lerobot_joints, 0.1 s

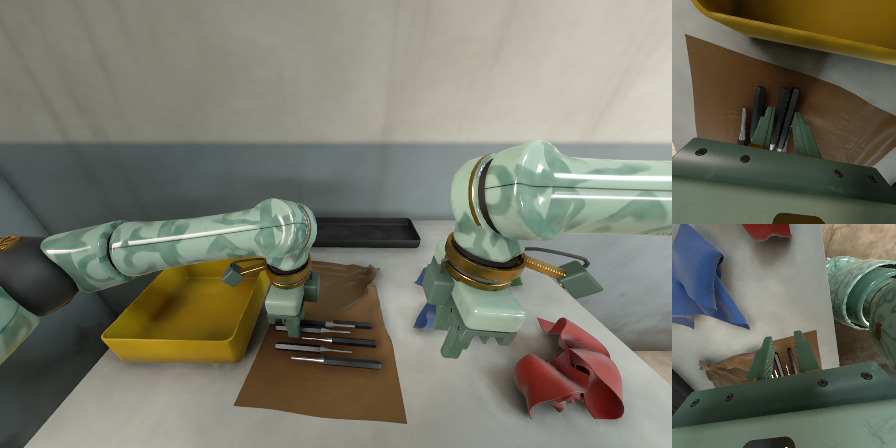R joints 128 43 -95 128 144 -108 33, 407 -150 953, 0 0 -100, -100 9 0, 28. L joints 104 26 -86 106 127 -115 24, 487 74 865, 0 0 -100, 100 -8 0, 26. Torso joints 188. Base. Head 0 32. Camera 227 0 1242, 85 0 -52, 0 -100 0
{"right_j1.pos": 128.4, "right_j2.pos": 43.1, "right_j3.pos": -94.5, "right_j4.pos": 127.6, "right_j5.pos": 144.0, "right_j6.pos": -107.7, "right_j7.pos": 32.9, "right_grip.pos": 26, "left_j1.pos": 104.1, "left_j2.pos": 25.8, "left_j3.pos": -86.4, "left_j4.pos": 106.2, "left_j5.pos": 127.4, "left_j6.pos": -114.5, "left_j7.pos": 23.7, "left_grip.pos": 23, "t1.pos": 187.9, "forward.pos": 0.0, "left.pos": 0.0, "turn_left.pos": 0.0, "pan.pos": 0.0, "tilt.pos": 31.6}

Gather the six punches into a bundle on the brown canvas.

{"right_j1.pos": 128.4, "right_j2.pos": 43.1, "right_j3.pos": -94.5, "right_j4.pos": 127.6, "right_j5.pos": 144.0, "right_j6.pos": -107.7, "right_j7.pos": 32.9, "right_grip.pos": 26, "left_j1.pos": 103.6, "left_j2.pos": 25.8, "left_j3.pos": -86.4, "left_j4.pos": 106.3, "left_j5.pos": 126.7, "left_j6.pos": -114.2, "left_j7.pos": 23.5, "left_grip.pos": 21, "t1.pos": 188.0, "forward.pos": 0.0, "left.pos": 0.0, "turn_left.pos": 0.0, "pan.pos": -0.1, "tilt.pos": 31.6}
